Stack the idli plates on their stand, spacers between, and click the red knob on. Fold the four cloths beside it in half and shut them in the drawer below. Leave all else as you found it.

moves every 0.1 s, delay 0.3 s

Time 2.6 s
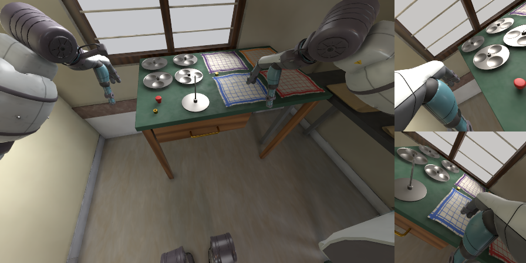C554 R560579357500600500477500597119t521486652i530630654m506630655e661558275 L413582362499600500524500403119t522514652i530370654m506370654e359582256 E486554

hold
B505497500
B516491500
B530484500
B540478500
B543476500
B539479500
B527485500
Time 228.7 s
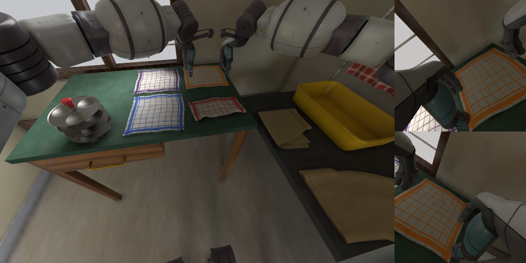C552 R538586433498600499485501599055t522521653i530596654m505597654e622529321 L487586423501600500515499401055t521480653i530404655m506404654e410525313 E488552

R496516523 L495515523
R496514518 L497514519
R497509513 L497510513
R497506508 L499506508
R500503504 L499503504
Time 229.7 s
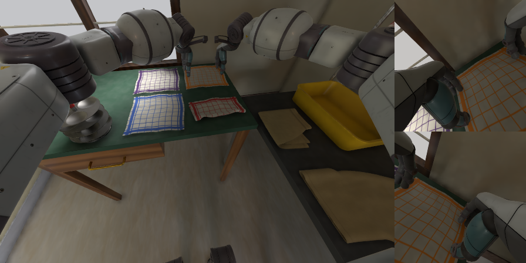C552 R535596449499600500485500599055t522521653i530596654m505597654e607534330 L484596441501600500515500401055t521480653i530404655m506404654e424534318 E488552

R500503500 L501502501
R500505501 L502505501
R500507501 L504507501
R500508501500499500500 L504508501
R500508501 L503508501
R500507501 L501507501
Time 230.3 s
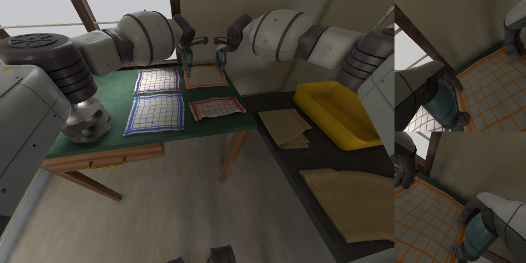C552 R535597449499600500486500599055t522521653i530596654m505597654e607535331 L484597441501600500515500401055t521480653i530404655m506404654e424534318 E488552

R500506500 L500506501
R500504500 L500505500
R500503500 L500504500
hold
hold
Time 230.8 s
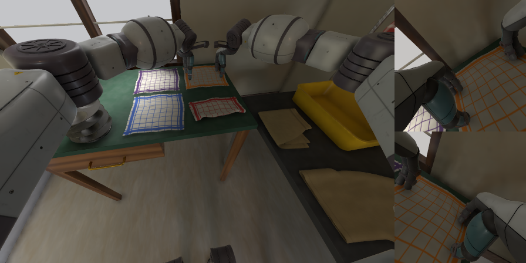C552 R535601450499600500485500599055t522521653i530596654m505597654e607537331 L485601441501600500515500401055t521480653i530404655m506404654e426537318 E488552

hold
R500501499 L500501500
R500503500 L500503500
R500504500 L500504500
R500505500 L500504500
L500504500
L500505500
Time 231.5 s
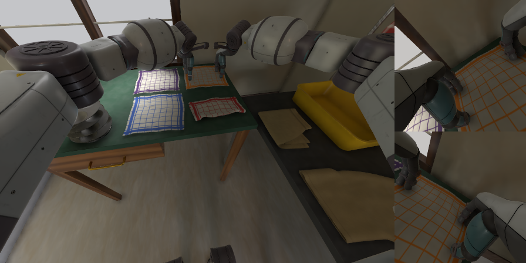C552 R535602450499600500485500599055t522521653i530596654m506596654e606537331 L485602442501600500515500401055t521480653i530404655m506404654e426538318 E488552

R500505500 L500505501t500501500
hold
Rt499499501m501499501
Ri500501501
hold
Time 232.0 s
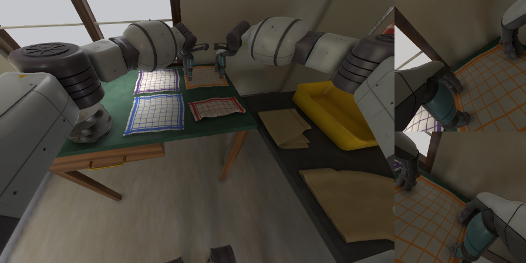C552 R535602450498600501485499599055t522521653i530596654m505597654e607538331 L485603442501600500515500401055t521480653i530404655m506404654e426538319 E488552

Rt499498500i500499500 Lt500501500
Ri500499500 Li500499500
Rt499503500i500495500m500496500 Lt500497500i500504500m500503500
R500506500t500505500i500494500m500495500 Lt500495500i500505500m500505500
Rm500494500 Li500505500
Rt500505500i500493500m500494500 Li500505500m500505500
Rt500505500i500493500m500494500 Lt500495500i500505500m500504500
Rt500505500i500493500m500494500 Li500506500m500504500
Rt500506499i500492499m500494499 L500506501t500494500i500506500m500505500
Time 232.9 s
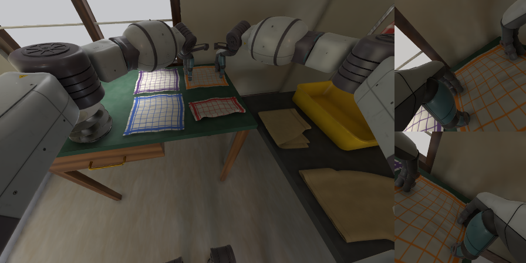C552 R535602450499600500485499599051t521522654i530592655m506594655e607538331 L485603442501600500515500401050t521479653i530409655m506407654e427538319 E488552

Rt500506499i500491499m500494499 Li500507500
Rt500505500i500491499m500494500 Lt500493499i500502499m500504500
R500506500t500504500i500491499 L500505501m500504500
Rt500504500i500491499m500495500 Lt501493500m500504500
Rt500505500i500492499m500495500 L499505501m500505500
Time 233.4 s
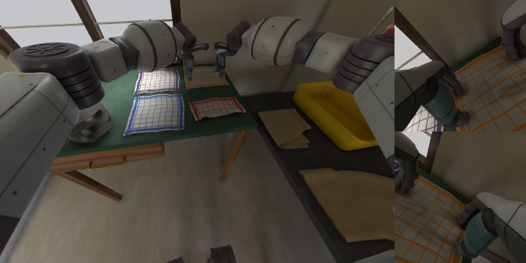C552 R535602450498600501485499599038t522528653i530588656m506585654e607538331 L485603442502600501515500401044t521477654i530412656m506414654e426538319 E488552

Rt500505500i500493500m500495500 Li500499500
Rt500505500i500494500m500495500 Lt501492499m500505500
Rt500506500i500494500m500499500 Lt500492499m500505500
Rt500506500i500493500 Lm500505500
Rt500507500i500494500 Li500499500m500505500
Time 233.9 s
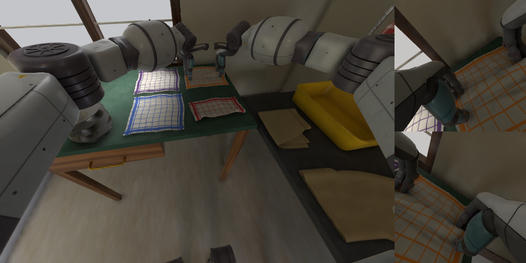C552 R535602450498600500485500599025t522533654i530577655m506579655e606538331 L485603441502600500515500401037t521474654i530413654m506420654e426538319 E488552

Rt500508499i500496499 Lt500492499m500505500
Rt500507500i500498499 Lm500505500
Rt500506500 Lt500493500m500505500
Rt500505500 Lt500494500m499500500
Rt500507499 Lt500494500m500499500
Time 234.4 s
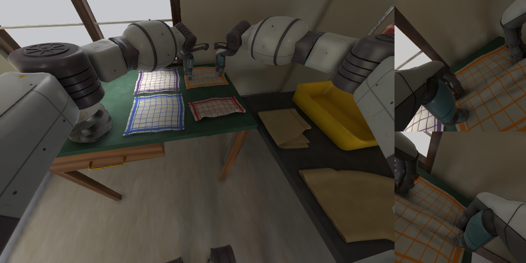C552 R535602450498600500485499599013t522541654i530571656m506578655e606538331 L485603441502600500515500401031t521471654i530412654m506427655e426538319 E488552

Rt500507499 Lt500493499
R500507501t500506499 Lt500493499
Rt499504500 Lt500493499
Rt500502500i500497499m500499500
Rt500504498i500494498m500498499 Lt501493499
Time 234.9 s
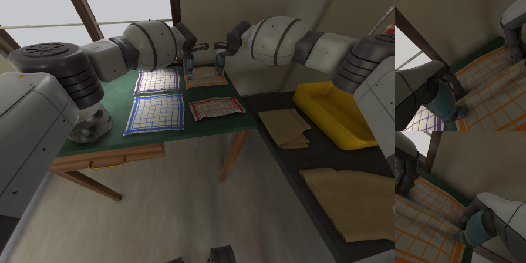C552 R535602450498600500485499599004t522550653i530571655m506578655e606538331 L486603441501600500515500401025t521466654i530412654m506428655e426538319 E488552

Rt501507498i500492498m500496499 Lt501492499
Rt501512495i500488496m500495498
R500505500t502519493i499484494m500494498 L499504503t501497499m500501499
Rt502520492i499483494 Lt501492498i500503500m500503499
R500504500m500497499 L500503502t501485496i500508499m500505498
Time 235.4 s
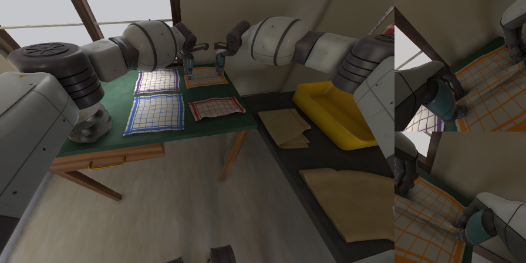C552 R535602450498600501485499599000t521553653i530571655m506575654e606538331 L486603441502600500515500401023t521464654i530412654m506428655e426538319 E488552

Rt503519492 L500502501t502477493i500512497m500507497
Ri499482493 Lt502481494i499511497
R500503500 L500501501m500504498
Lm500504499
R501502500 L500502501t500494498i500504499
